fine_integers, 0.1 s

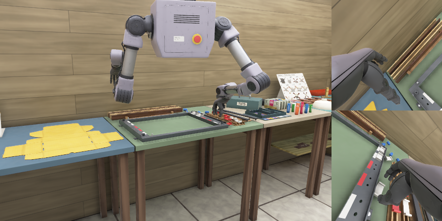R 305 -357 60, 4 0 -100, 99 10 4, 53, tips 15 13 124, 24 81 125, 5 81 125, -11 40 66, -27 38 59. L 430 300 256, 0 0 -100, -100 0 0, 96, tips 15 12 123, 26 -105 124, 5 -106 125, -16 -106 122, -40 -102 103. Base. Camera -1239 349 462, 95 -21 -22, -21 -98 0
30491,-35652,6048,20886,23103,404,5317,1537,1253,12406,2355,8067,12542,500,8075,12529,-1133,4031,6570,-2706,3769,5936,42998,30019,25572,-22214,22213,-1,9600,1502,1201,12308,2592,-10543,12443,500,-10620,12530,-1612,-10636,12167,-3973,-10203,10318,0,0,0

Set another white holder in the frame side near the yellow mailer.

30491,-35652,5547,20881,23105,399,5348,1529,1224,12402,2405,8136,12581,500,8056,12525,-1153,4022,6521,-2722,3716,5917,42994,30018,25547,-22214,22214,-1,9600,1500,1194,12310,2592,-10540,12445,500,-10616,12531,-1612,-10635,12167,-3972,-10201,10319,-5,21,2
